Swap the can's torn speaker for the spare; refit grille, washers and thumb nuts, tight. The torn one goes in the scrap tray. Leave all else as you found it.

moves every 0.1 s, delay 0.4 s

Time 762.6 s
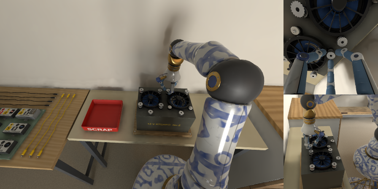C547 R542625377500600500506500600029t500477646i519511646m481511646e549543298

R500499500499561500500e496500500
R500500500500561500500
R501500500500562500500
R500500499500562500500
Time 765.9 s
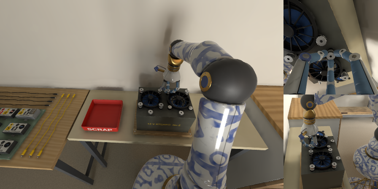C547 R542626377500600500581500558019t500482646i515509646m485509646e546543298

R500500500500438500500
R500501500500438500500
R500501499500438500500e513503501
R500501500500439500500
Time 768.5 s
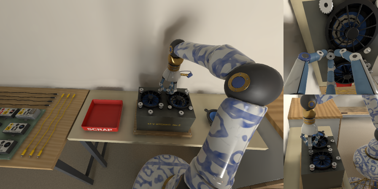C547 R542625377500600500440500420023t500480646i517510646m483510646e562546300

R500499500500561500500
R500500500500561501500m498501500
R500500500500561501500t500499500i501501500
R500499500500562500500t500499501
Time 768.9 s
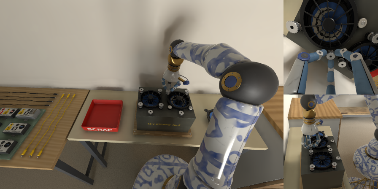C547 R542626377500600500401500484025t500479646i518510646m482511646e558545299

R500499500499562500500
R500500500499561500500
R501500500500561500500
R500499499500562500500
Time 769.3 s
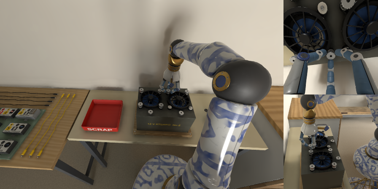C547 R542626377500600500426500567027t500478646i519511646m481511646e553543299

R500499499500562500500
R500500500500561500500
R500500500500561500500i501500501e496500499
R500500500500561500500
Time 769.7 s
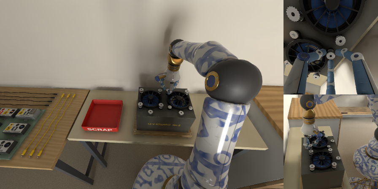C547 R542626377500600499506501600029t500477647i519511646m480511646e548543299

R501500500500562500500
R500500500500562500500
R500499500500561500500
R500499500500561500500
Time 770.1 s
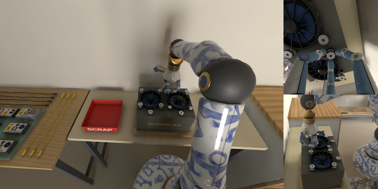C547 R542625377500600500588500548029t500477647i519512646m480511646e545542298

R500500500500560500500
R500500500500553500500
R501500500500543500500
R500500500500525500500
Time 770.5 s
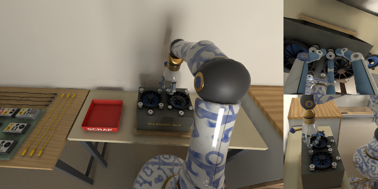C547 R542625377500600500592500461030t500477647i520512647m480511646e542542298

R500500500500509500500
hold
hold
Rt500503500i497498500m502499501
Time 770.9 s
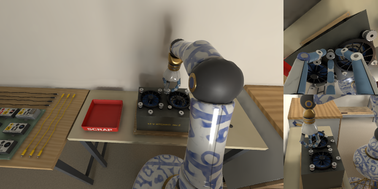C547 R542625377500600500539500408030t500477647i520512647m480511646e539542298

R500501499500499500500t500505500i495497500m504498501
R500502499t500505500i495497500m504498500
R500502500500499500500i494497500m505497500
R500501500500499500500t500500499i497498499m505497499
R500501500500497500500t500504498i495497497m504497498
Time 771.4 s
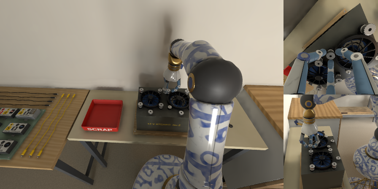C547 R542625377500600500531500405029t500478647i520511647m480511646e539542298

R500501500500490500500t500509497i491494495m509495495
R500500500500481500500t500513495i486492492m513492492
R500500500500464500500i486491492m514492492
R500500500500448500500
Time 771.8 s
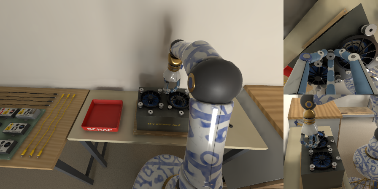C547 R542626377500600500533500406021t500481647i516509648m484510648e539542298

R500500500500440500500m514493493
R500500500501439500500m514494493
R500500500501438500500
R500500500500438500500
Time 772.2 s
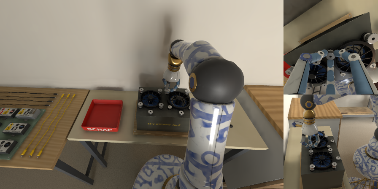C547 R542626377500600500559500419019t500482647i515509646m484508646e540542298

R500500500500438499500e511501501
R500500499500438500500
R500500499500439500500
R500501500500439500500
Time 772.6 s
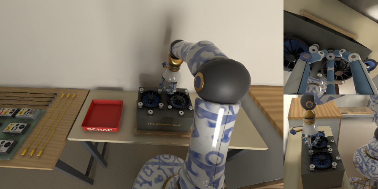C547 R542626377500600500600500494019t500482647i515509646m485509646e543542298

R500500500500438500500
R500500500500438500500
R500501500500438500500
R500501500500439500500
